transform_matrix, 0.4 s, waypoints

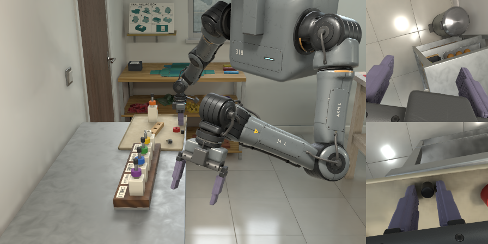R -135 -765 870, 0 0 -100, 57 82 0, 28. L 489 220 1142, 33 1 -94, 50 -85 17, 94. Camera 967 874 1640, -52 -77 -36, -82 57 -1
right matrix: -0.819 0.574 0.000 -0.135 0.574 0.819 -0.002 -0.765 -0.001 -0.002 -1.000 0.870; gripper: 0.028
left matrix: 0.801 0.499 0.331 0.489 0.526 -0.850 0.011 0.220 0.287 0.165 -0.944 1.142; gripper: 0.094

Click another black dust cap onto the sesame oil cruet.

right matrix: -0.819 0.574 -0.001 -0.135 0.574 0.819 -0.003 -0.765 -0.001 -0.003 -1.000 0.870; gripper: 0.002
left matrix: 0.801 0.499 0.331 0.490 0.526 -0.850 0.010 0.220 0.287 0.166 -0.944 1.142
